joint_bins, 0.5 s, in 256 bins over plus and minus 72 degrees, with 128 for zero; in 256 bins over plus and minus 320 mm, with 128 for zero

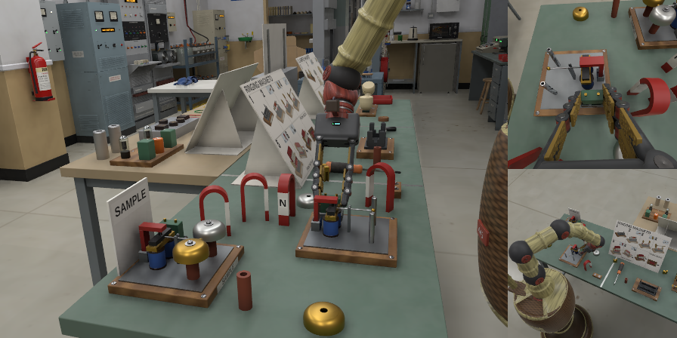R joints 28 1 81 66 43 57 35, 476 -61 64, 6 62 -79, 100 -9 0, 39. Torso joints 319. Base. Camera 444 798 400, 21 -93 -31, -98 -20 -5

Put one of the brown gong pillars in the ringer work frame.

128 128 128 128 128 128 128 104 128 128 128 128
